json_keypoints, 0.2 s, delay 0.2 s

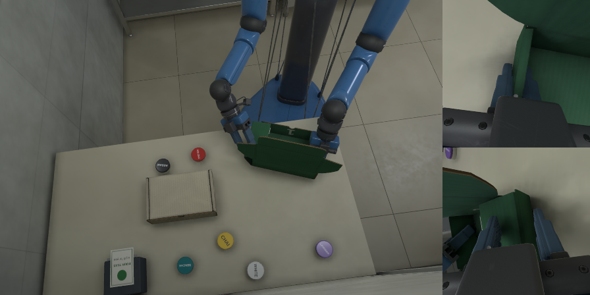R 514 -148 78, 53 53 -66, -1 -77 -63, 46. L 514 115 31, 53 -1 -85, -1 -100 0, 13. Base. Camera 975 -57 1159, -37 -15 -92, -24 97 -7
{"right": {"points": [449.7, -212.1, 157.5, 514.0, -122.8, 99.2, 513.3, -173.9, 57.5]}, "left": {"points": [450.6, 116.3, 132.4, 513.9, 98.9, 30.6, 514.3, 131.8, 30.6]}, "base": [0.0, 0.0, 0.000]}

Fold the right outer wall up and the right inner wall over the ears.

{"right": {"points": [450.1, -130.3, 171.2, 513.9, -73.5, 80.7, 513.3, -137.3, 64.3]}, "left": {"points": [451.0, 115.8, 131.9, 514.4, 100.5, 30.1, 514.7, 129.7, 30.1]}}
